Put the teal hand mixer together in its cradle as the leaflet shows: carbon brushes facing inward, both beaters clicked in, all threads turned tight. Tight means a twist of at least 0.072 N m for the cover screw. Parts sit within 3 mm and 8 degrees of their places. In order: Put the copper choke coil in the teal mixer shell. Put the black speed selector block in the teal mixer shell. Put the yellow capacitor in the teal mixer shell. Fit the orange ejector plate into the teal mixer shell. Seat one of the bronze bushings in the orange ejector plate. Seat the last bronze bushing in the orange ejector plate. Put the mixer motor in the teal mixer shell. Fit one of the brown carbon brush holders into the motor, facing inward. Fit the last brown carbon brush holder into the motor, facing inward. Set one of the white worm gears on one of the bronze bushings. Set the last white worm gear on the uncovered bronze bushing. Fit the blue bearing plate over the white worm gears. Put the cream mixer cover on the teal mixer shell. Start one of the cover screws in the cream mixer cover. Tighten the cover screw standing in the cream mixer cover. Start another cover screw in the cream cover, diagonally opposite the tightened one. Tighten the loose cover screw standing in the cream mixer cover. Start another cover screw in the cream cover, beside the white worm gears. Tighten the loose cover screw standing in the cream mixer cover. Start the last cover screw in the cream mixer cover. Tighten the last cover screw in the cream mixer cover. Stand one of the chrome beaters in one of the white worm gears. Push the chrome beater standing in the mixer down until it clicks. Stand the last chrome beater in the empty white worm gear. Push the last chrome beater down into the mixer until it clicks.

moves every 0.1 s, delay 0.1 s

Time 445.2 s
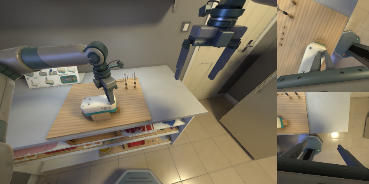C544 R556555327500600500600500499128e633506295 L463600334500600500580500440015e379537320

L500499499500424500500
L500499499500424500500
L499499499500424500500
L499499499500424499500e500490497
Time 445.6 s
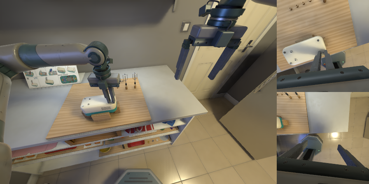C544 R556554327500600500600500499128e633506295 L463599334499600500596501530015e379533319

L500499499500424499500
L500499499500426500500
L500499499500434500500
L500500499500445500500e501490498
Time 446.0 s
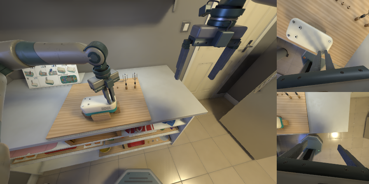C544 R556555327500600500600500499128e633506295 L463600334500600500544500590015e379530318

L500499499501463500500
hold
hold
hold
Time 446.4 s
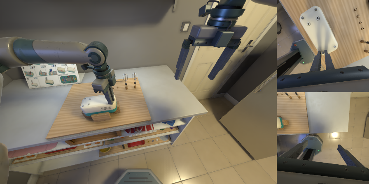C544 R556555327500600500600500499128e633506295 L463599334500600500514500599015e380527318

hold
hold
L499499499500509500485
L499499499500521500500
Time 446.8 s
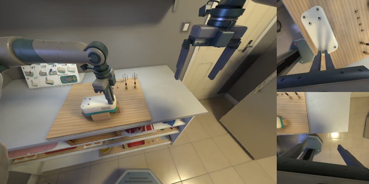C544 R556554327500600500600500499128e633506295 L463599334500600500515500599015e380527318

L499500499500540500500
L500500499500556500500
L500500499500568500500
L500500499500573500500
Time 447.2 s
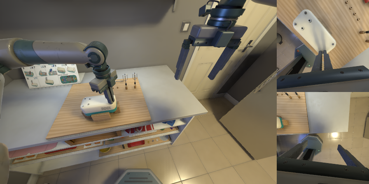C544 R556554327500600500600500499128e633506295 L463599334500600500563500578008e379531318

L500500499500575500500e500512503
L500500499500575500500
L500500499500575500500
L500500499500576500500
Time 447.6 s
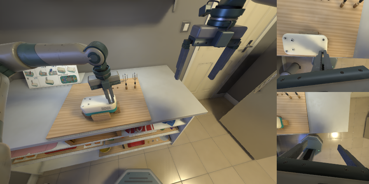C544 R556555327500600500600500499128e633506295 L463600334500600500599500516008e379534319

L500500499500576500500e502510503
L500500499500576500500
L500500499500576500500
L500500499500576500500
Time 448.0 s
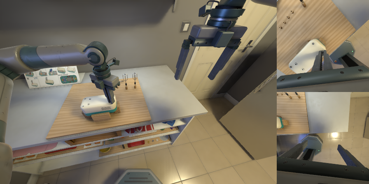C544 R556555327500600500600500499128e633506295 L463600334500600500578500438008e379538320

L500500499500576500500
L500500499500576500500e500510502
L500500499500576500500
L500500499500576500500
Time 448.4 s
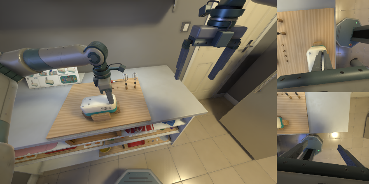C544 R556555327500600500600500499128e633506295 L463600334500600500506500400008e379541320

L500500499500576500500
L500500499500576500500
L500500499500575500500e501509502
L500500499500575500500
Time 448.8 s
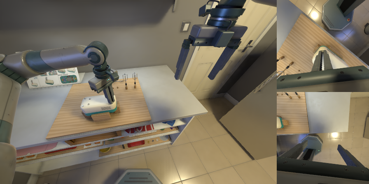C544 R556554327500600500600500499128e633506295 L463599334500600500430500429008e380544321

L500499499500576500500
L500499499500576500500
L500499499500576500500
L500500498500576499500e499509500
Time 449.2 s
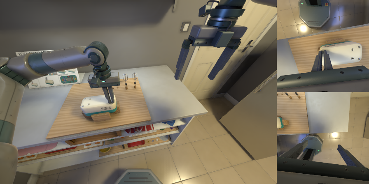C544 R556555327500600500600500499128e633506295 L463600334500600500401500515008e380547322

L500500498500576499500
L500499498500574500500
L500499499500567500500
L500499499500555500500
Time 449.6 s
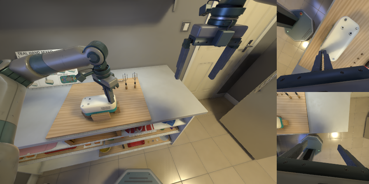C544 R556554327500600500600500499128e632506295 L463599334500600500435500576008e381549322

L500499499500537500500
hold
hold
hold
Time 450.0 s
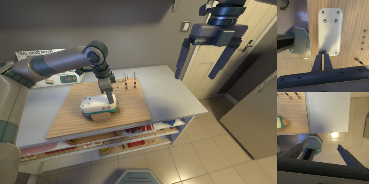C544 R556554327500600500600500499128e632506295 L463599334500600500470500596008e381550322

hold
hold
L499499499500491500510
L499499499500479500507
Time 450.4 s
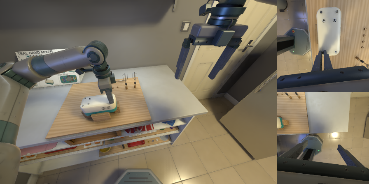C544 R556554327500600500600500499128e632506295 L463599334500600500470500595016e381550322

L499499499500460500500e499494499
L500499498500444500500
L500499498500433500500
L500500499500427500500
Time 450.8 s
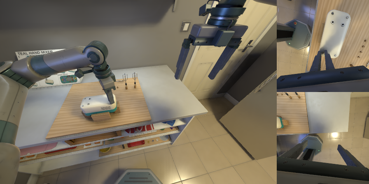C544 R556554327500600500600500499128e633506295 L463599334500600500433500574015e381549322

L500499499500425500500e497490498
L500499499500424500500
L499499499500424500500
L500499499500424500500
